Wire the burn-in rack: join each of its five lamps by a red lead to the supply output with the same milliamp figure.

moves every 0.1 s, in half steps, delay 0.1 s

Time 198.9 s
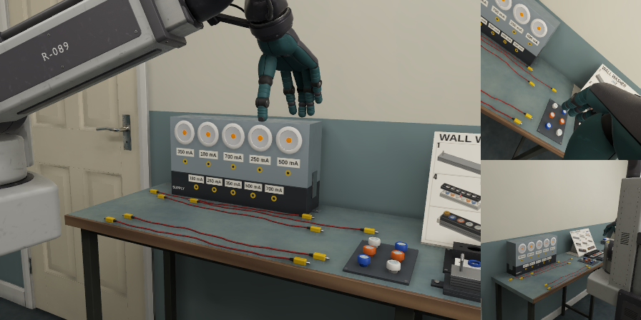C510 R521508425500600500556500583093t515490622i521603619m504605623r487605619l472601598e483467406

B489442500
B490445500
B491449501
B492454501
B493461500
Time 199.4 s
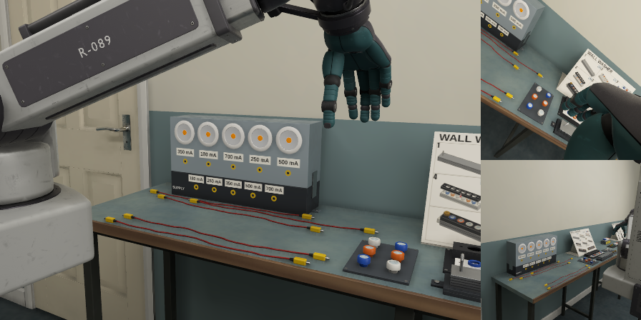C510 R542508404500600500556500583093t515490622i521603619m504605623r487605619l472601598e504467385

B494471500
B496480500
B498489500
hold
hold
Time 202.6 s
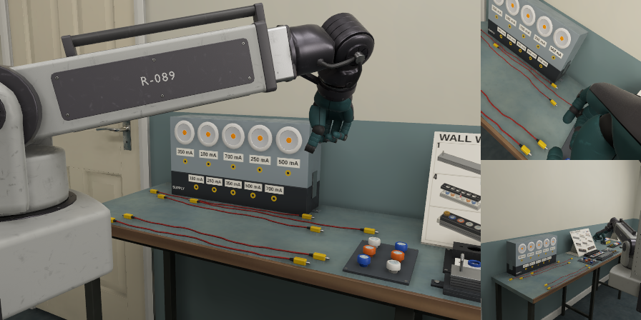C510 R534530452478597506527501596017t517522605i517573605m507536587r491532578l482533571e518485412

R463546615506480515500t500511497i502486495m500499497r500499496l501499497
R464548617506480515500t500501500i500499500m499500500r500500499l501500500
R466548616503480515500t501508498i501493498m500499498r500499498l501500499
R464548617503480515500t500496501i499506503m500501502r500500501l500501502
R464548617503480515500r500500501
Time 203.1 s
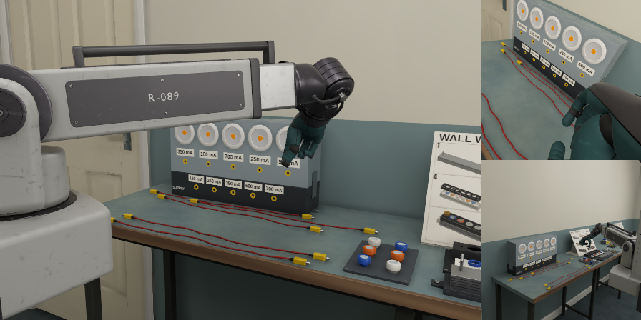C510 R524542481465593502509501600005t517530603i518565603m506536585r492531577l482532569e521497437

R460548615503480515500
R458546612500482514500
R442546603501484512500
R424544591501486512500
R404538569501490509500
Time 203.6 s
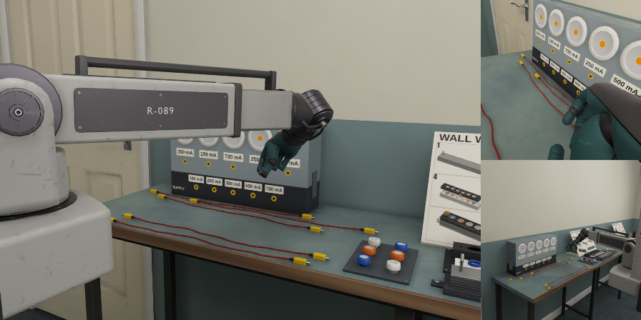C510 R510554509454588495492501600013t517525604i517570605m506537587r492531578l481533570e522509465

R390532549
R381530531
R378526524
R377524522
R378524521
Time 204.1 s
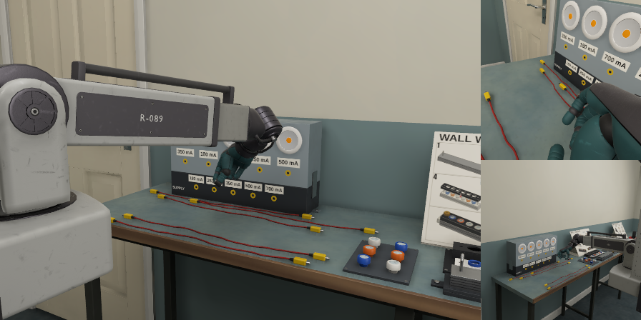C510 R480563520451587494488501599013t517525604i517570605m506537587r492531578l481533570e499517476

R378526521
R376526520
R377524522
R377524522
R378524521
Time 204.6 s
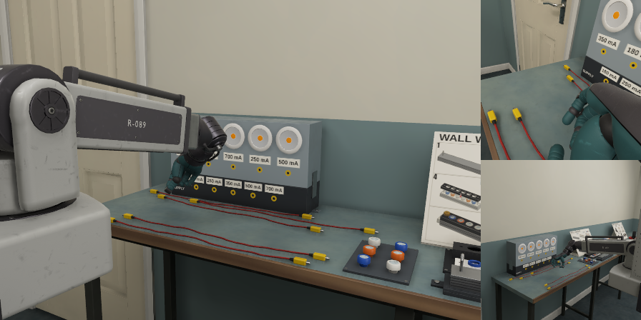C510 R447569525452587494488501599013t517525604i517570605m506537587r492531578l481533570e471522478

R378524521
R384526519
R390526517
R408534510
R431542502
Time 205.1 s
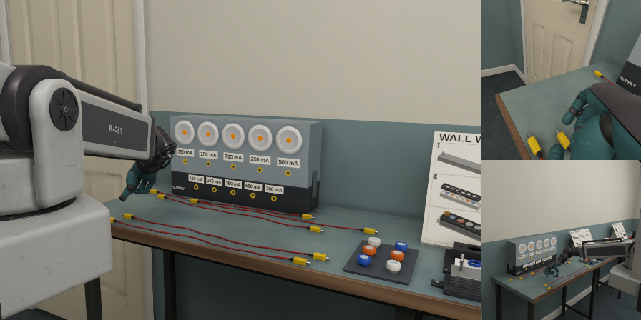C510 R416576530452587494488500599013t517525604i517570605m506537587r492531578l481533570e446527481

R460546491
R490542485
R505530487
R507514493
hold
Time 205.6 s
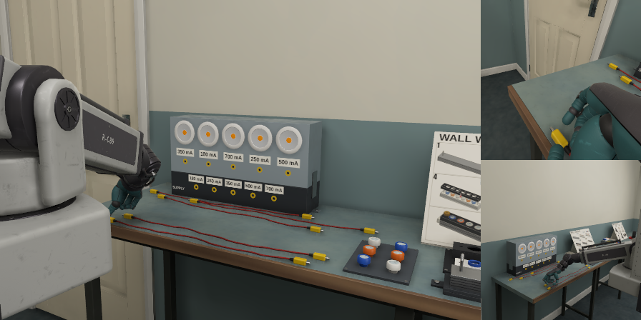C510 R409586527451587494488500599013t517525604i517570605m506537587r492531578l481533570e438536479

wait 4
R506498501
hold
hold
Ri500499500
R501502502t500501500i500498499l501500500
R501506504t501506498i501493497m500499497r500499497l501499498
R501510504t500502500i500498499m500499500r500500499l501500500
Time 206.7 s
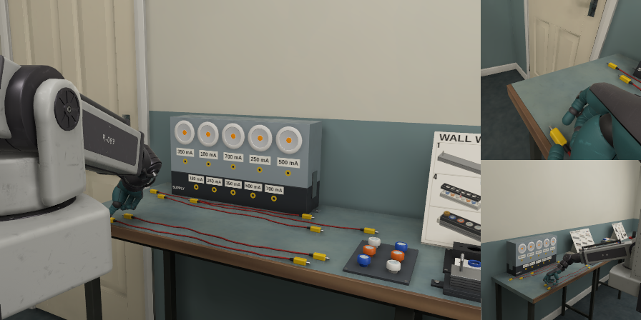C510 R410586527451587494488500599013t517525604i517569605m506537587r492531578l482533570e438536479

R501510504t501506498i501494498m500499497r500499497l501500498
R501510504t500498501i499503502m500500501r500500501l500501502
R501510504m500501501
R501512504l500500502
R499512503
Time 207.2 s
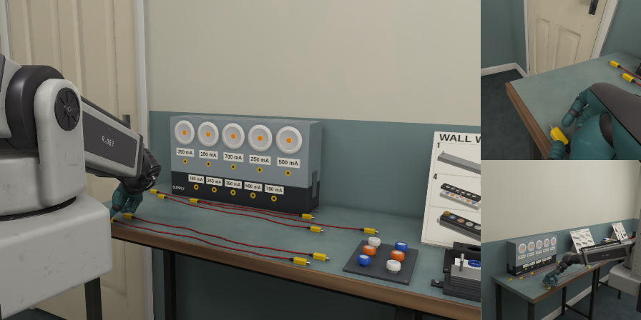C510 R409589529451587494488500599008t518528603i518567605m507536586r492531578l482532570e438538481

R501510502
R503508501t500501500i500499499
R503508501t500505499i501494498m500499499r500500498l501500499
R503510501t501511497i502488495m500498496r500499496l501499497
R503498501t501516494i503484492m500498496r500499496l502499496
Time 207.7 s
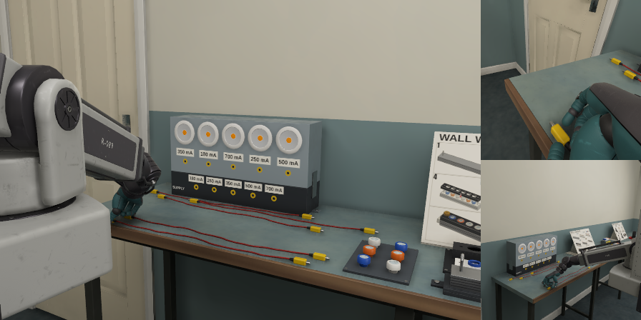C510 R409592529452587494488500599009t518528604i518567605m507536586r492531578l482532570e438540481

Rt501514494m500498496r500499496l502499496
Rt501509496i501494497m500498496r500499496l502500496
Rt501503499i500499500m500499496r500499496l502500496
Rm500499496r500499496l501500496
Rm500499496r500499496l501499496
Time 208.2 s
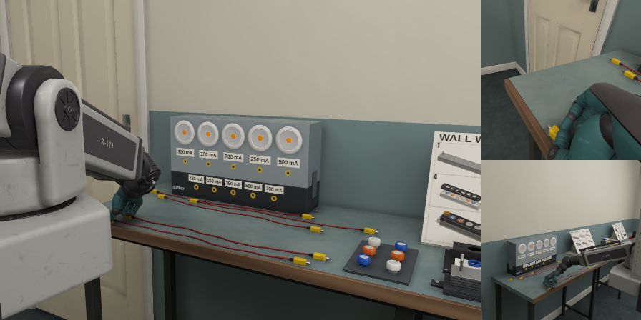C510 R409591529452587494488500599000t519542599i520554599m507533580r492529572l483531564e438540481

Rt499492505i499507505m500501503r500501503l500500503
Rt498491503i498511505r500501505
Rt499488504i498512505m500502505l499501505
Rt498491503m500501503r500501503
Rt499492503m500501503l499500503
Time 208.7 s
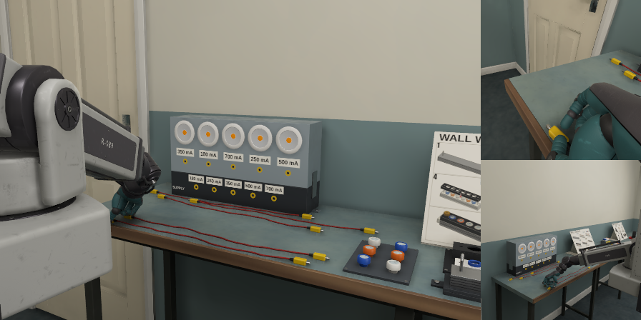C510 R409591529451587494488500599000t518534602i518564604m507534581r492530575l483531565e438540481

Rm500501503r499502502l499501505
Rt499496501m499501503
Rt500499500m499501503l500501502
Rt501502499l500501501
Rt500501499i499501500
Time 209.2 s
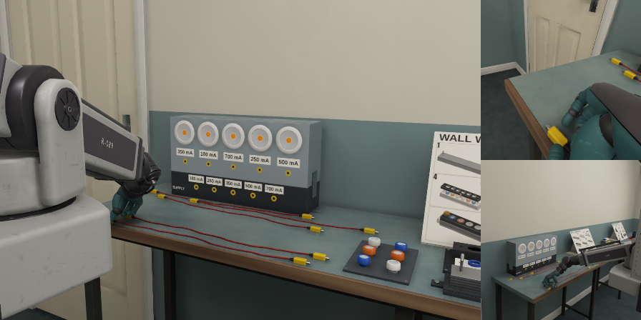C510 R409591529452587494488500599010t517526605i518567605m506536586r491532578l482532570e438540481

R501500497496506498500t500501499
R499502496490514492500i500501500r500499500
R498502494488518489500
R498502494489516488500
R501504497493512493500
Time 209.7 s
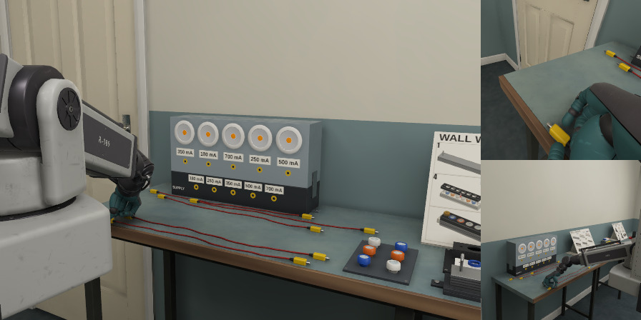C510 R409592528456589493498507600010t517527604i518568605m506536587r491531578l481532570e434538480

R502508499
R503510501499502498500
R503510501
R503510501
R503498501
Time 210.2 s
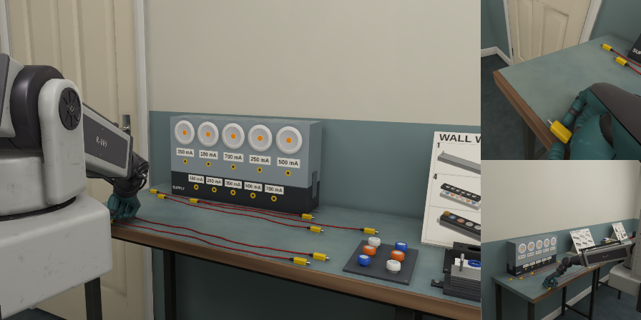C510 R409594528458591493502509600009t517527604i518567604m506536587r491531578l481532570e432538480

R502498499i499501501
hold
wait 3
Rt500502500i500499500
R503502501t500505500i500496500
R503504501
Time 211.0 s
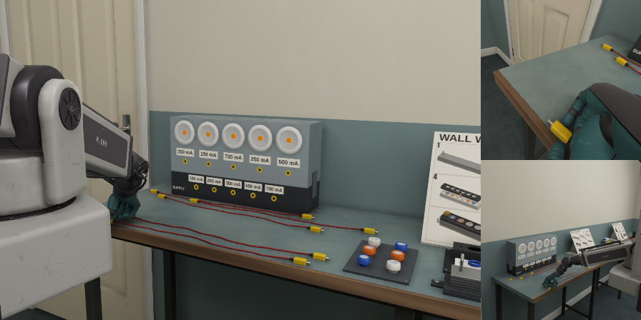C510 R409593528458591493502509600009t517528604i518567605m506536587r491531578l481532570e432538480

Ri500496500
R502502499t500502500i500496500
R502502499i500496500
Rt500502500i500496500
Rt500503500i500498500
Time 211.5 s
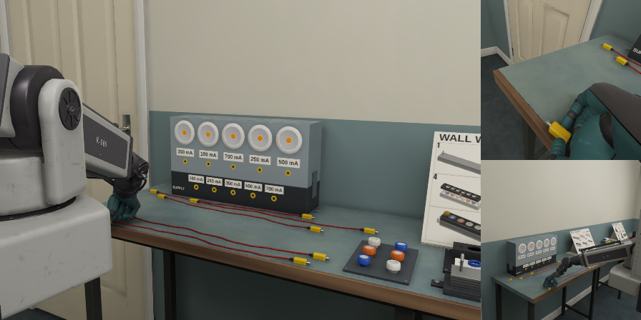C510 R409594528458591493502509600001t517533604i518561604m506536587r491531578l481532570e432538480

Rt500501499i500498499m500500499r500500499
Rt501505497i501494497m501499497r500499497l501500498
R504498502t501509494i502490494m501498496r501499496l502499496
R512478511t501506497i501494497m500498496r501499496
R526454523500506500500t501502499i501497499m500498496r500499496l502500496
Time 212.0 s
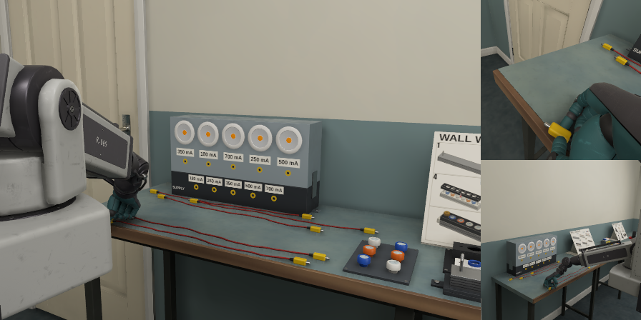C510 R409593528458591493502509600000t517535603i519559603m507535584r492530576l482532567e432538480

R549438532501518502500m500498496r500499496l501499496
R568432538501528502500m500499496r500499496l501499496
R589432541501540502500t500503498i500495497m500499496r500499496l501499496
R603436540501552502500t500504498i501494496m500499496r500499496l501500496
R616450534504560502500t500505497i501493495m500499496r500499496
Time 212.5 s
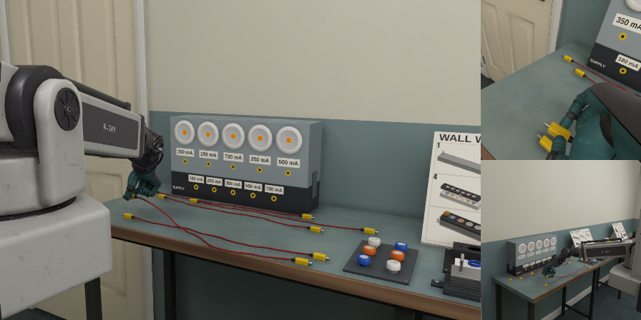C510 R425577538457590504526509596000t518535603i519560604m507532578r492529570l484530561e439527484

R623468527506564501500t501506496i502492495m500499496r500499496l500500498
R627492515504566499500t501507496i502491495m500500496r500500496l500500498
R631508507503568498500i502491495
R633520498503566498500t501510495i502488493m500500497r500500497
R632526494503566498500m500501498r500500497
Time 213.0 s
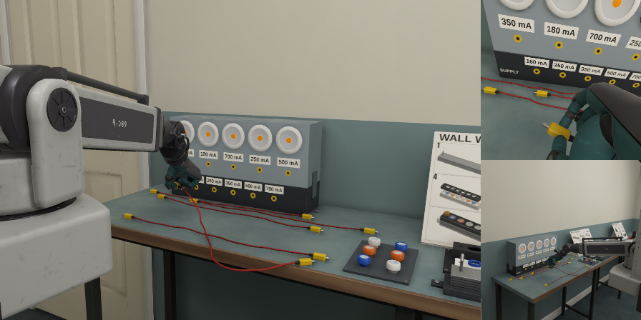C510 R457572543465589529574506567000t518536603i520559604m507532572r492528566l484531557e450522483

R631530492503566498500
R629530493504566495500
R628530495504566495500
R628530495502566496500
R621528499502564496500
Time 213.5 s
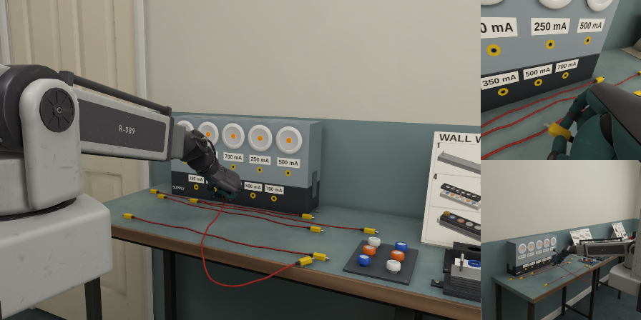C510 R491579542489588546599504516000t517536604i519559604m507533570r492528565l484531556e461529487

R613526502501560494500
R597524511501552494500
R581522519499544496500
R561518528499534498500
R542512532499524498500
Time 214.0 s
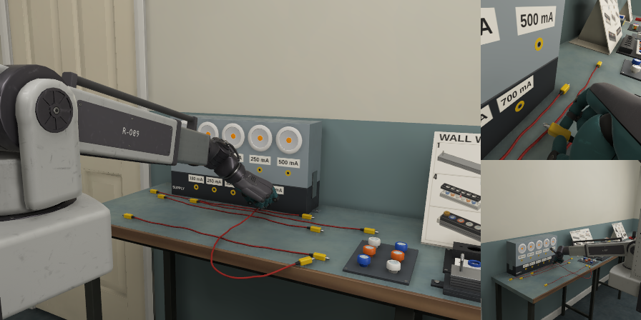C510 R518585545514587547595501470000t517536604i519559604m507533570r492528565l484531556e474536502

R521506520499514498500t502509495i502490494m500500499r500501498
R507504507t501505498i501493497
Rt501504498i501495497
Ri501494497
hold
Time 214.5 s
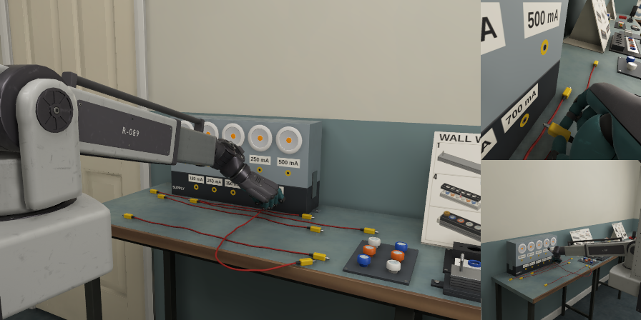C510 R522586549518587545592501462000t517536604i519559604m507533570r493529564l483531556e477538511

hold
hold
R500502500
hold
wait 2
R503496518502504499500
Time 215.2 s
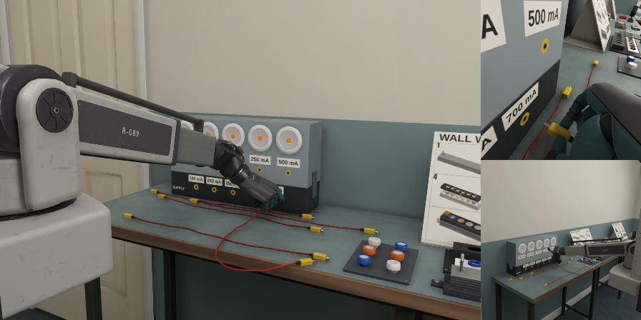C510 R521587549518587545593501462000t518536604i519559604m507533570r493529564l483531556e477538511

R504494534501508497500
R505496528
R504498512500502500500
hold
hold
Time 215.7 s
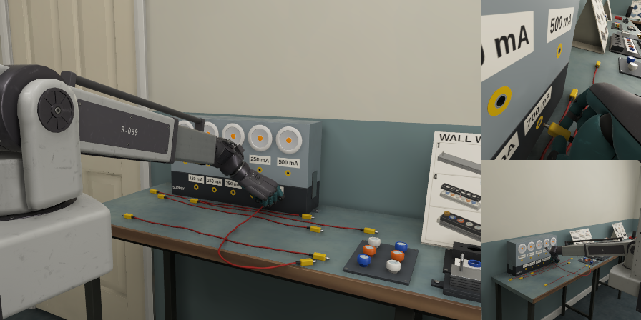C510 R522586554521587545591500459000t518536604i519559604m507533570r493529564l483531556e477538517

R502500499500498500500
R503500501500496500500
R505500504
R506500508
R506500508
R506500508
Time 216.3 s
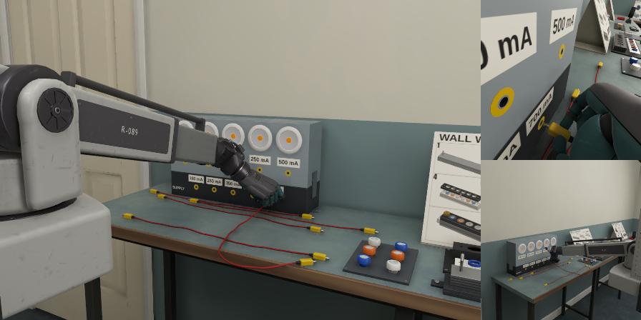C510 R522586554520587545592500460000t518536604i519559604m507533570r493529564l483531556e478538517

hold
R505500504
Rt501505498i501492496
Rt502506497i502491495
Rt502507496i502490494
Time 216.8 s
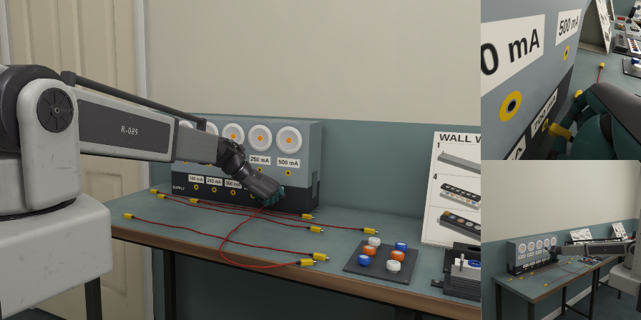C510 R523586555520587545592500460000t517536604i519559604m507533570r493529564l483531556e478538518

Rt502509495i502490493
Rt502512493i503486491m500500501l500500501
R505500507501504502500t504521487i505480484m500500502r499501499l500500502
R507500510503506501500t504525482i506477480
R506500513503508498500t505526481m500500501l501500501
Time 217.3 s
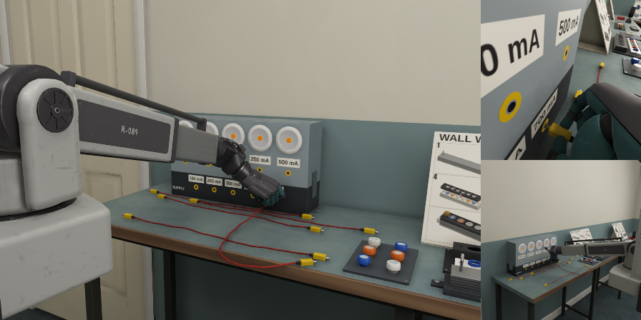C510 R523586556520587545591500459000t517536604i519558603m507532570r492529564l483531557e479538518

R507500514503508498500i506477479m500500499
R509500516504510499500r500500498
R510502518503508501500
R507502514
R505502511500502500500
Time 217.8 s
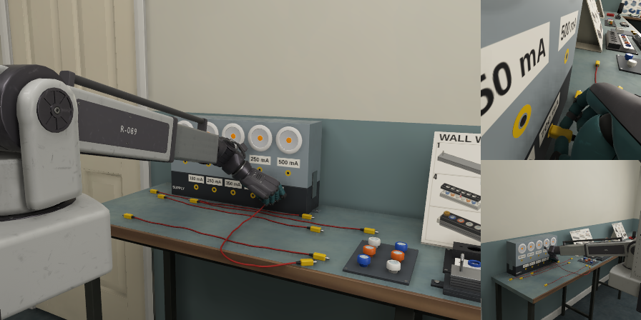C510 R524585558525585546588501452000t515537604i519558603m507532570r492529564l483531557e479538522

R503502505
R500500500
hold
R501500497
hold
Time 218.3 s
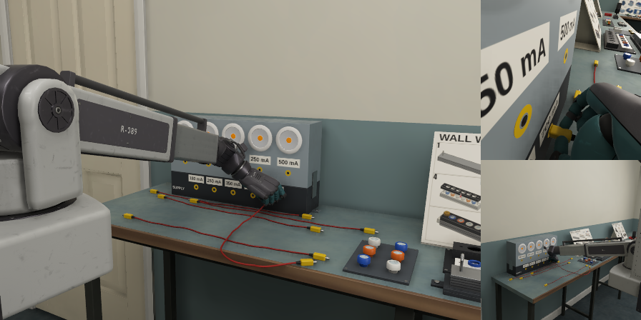C510 R524585557525585546587501451000t515537604i519558604m507532570r492529564l483531557e478538522

Rt505524481i505477480
R500500500500500500500
Rm500500499l500501500
Rt503518489i503483488
R503500501t501506497i501494497m500500499r500500499l501500500
Rt500499500i500500499m500500501r500500501l500499500
Ri500501500
Rt501499500
R502498499t501499500
R499494496t501496501i500502500
R495482486t501492500i499506501m500501505r500500503l500500502
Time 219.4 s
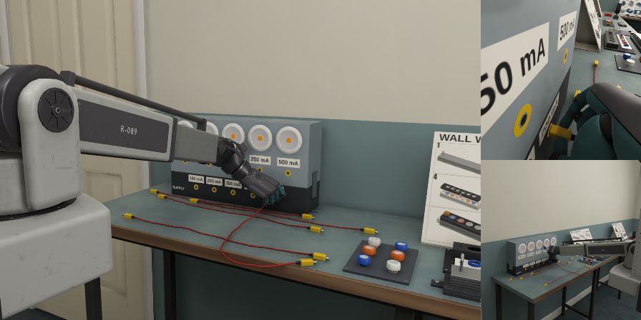C510 R524585557525585546587500451000t515535604i519561604m507532570r492529565l483530556e478538522

R488472479500498500500t501497499i499502500m500501508
R477474474500494500500t501497499i499503500m500502509r499500503l500501508
R462482477500486500500t501496499i499504500m500502508r499502508l500501511
R440494488500470500500t500496500i499505500m500501503r499501505l500502510
R418504501498456501500t500497500m500501503r500501503
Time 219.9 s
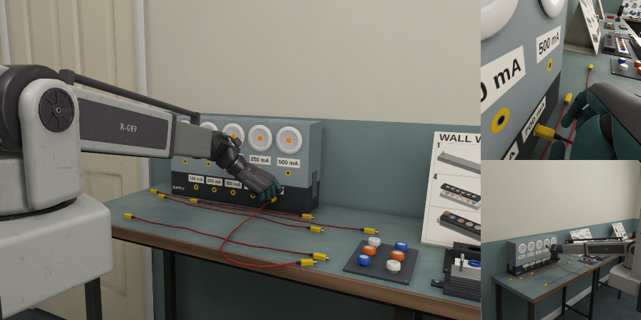C510 R519580552523585547590500456007t517529604i518566605m507534580r492530570l482531563e474533515

R400512511498446501500m499501503r500501503
R392518519498442501500l500501502
R388520521499440503500m500501503r500500502l500501502
R388518521501438502500m500501503r500500502
R389514511500436500500
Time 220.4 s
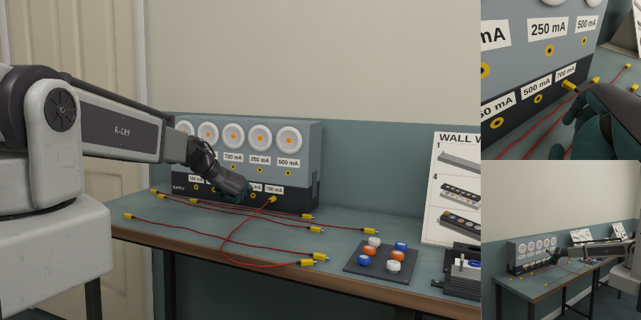C510 R492583555499586551600500501012t517526604i517569605m506535584r492531577l482532569e459535503

R389510504498436501500l501500501
R391504493499438503500
R390498481499436503500
R391492469501436502500
R391488461500436500500
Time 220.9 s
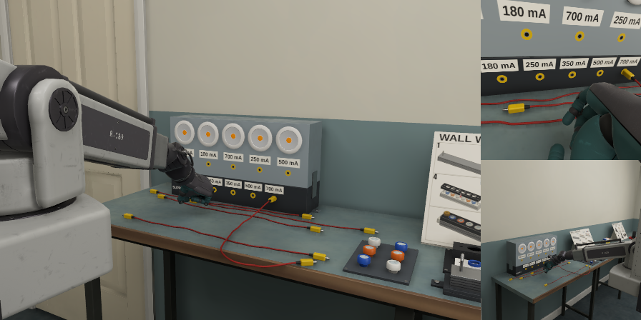C510 R461585554473586542584500554012t517526604i517570605m506536586r492531578l482532570e449536492

R391488459500436500500
R394488459499438503500
R402492461499442503500
R412496464499446503500
R427508468499452503500
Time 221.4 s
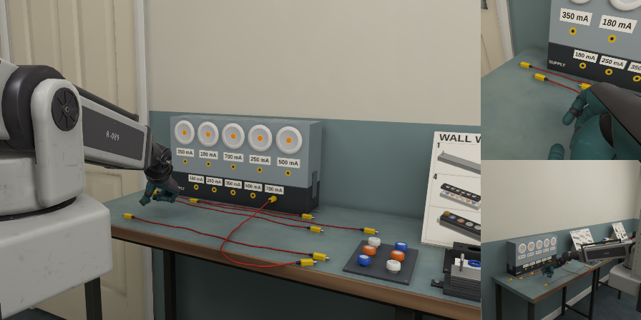C510 R433582543456587522545500589012t517526604i517570605m506536586r492531578l482532570e442533482

R443520474501458502500
R465530481501468502500
R483534485498478501500
R495524493
hold
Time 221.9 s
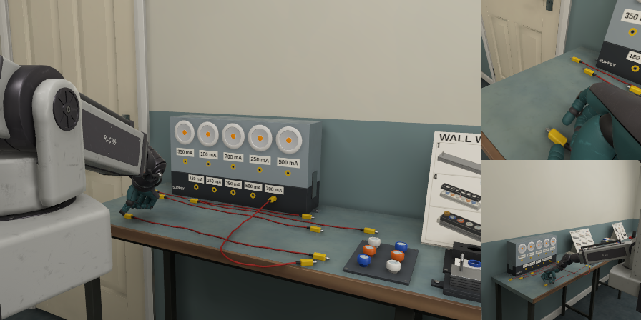C510 R420588536451587507514500599012t517526604i517570605m506536586r492531578l482532570e441537481

R503502501
hold
Rt500502500i500499500
R500506507i500497499r500500499
R500514514t500501500i500499500
R502518513
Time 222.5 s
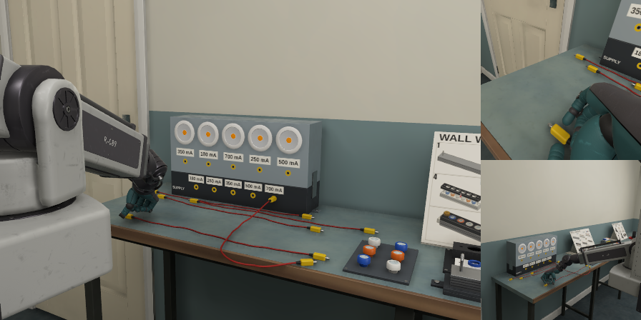C510 R419590536451587506513500599011t517527604i517569605m506536586r492531578l482532570e441539482

R503520505t500503499i500497499m500500499r500500498l500500499
R503516501t501500500i500499500m500500501r499500500l500500501
R503512501t500503500i500496500l500500501
Rt500503501i500496500m500500501
R502506499
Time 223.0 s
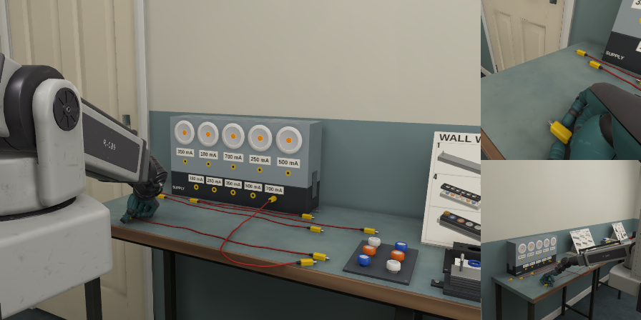C510 R419594538451587506513500599008t518528603i518566604m506536587r491531578l482532570e441543484

Rt500503500i500496500
Rt500503500i501496500
Ri501496500
Rt499503501i500496500
Rt500501499i500498499m500500499r500500499l501500500
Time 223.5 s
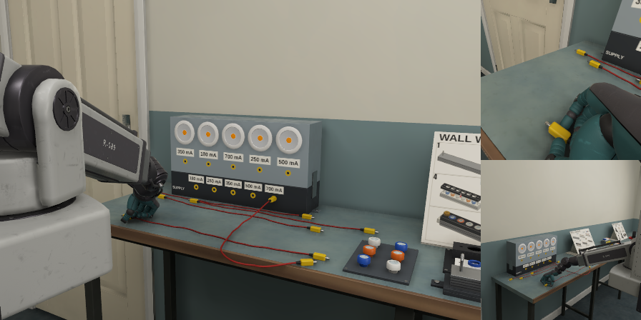C510 R419594538451587506513500599001t518533603i519560604m506536587r491531578l481532571e441543484

Rt500505498i501495497m500499496r501499496l501500497
R503500501t501509495i502491494m500498496l502499496
R505478504501502502500t500509496m500498496r500499496
R512452511501508502500t500509497i501491496m500498496r500499496l502500496
R533436523500526500500t500505499i501494498m500498496r500499496l502499496
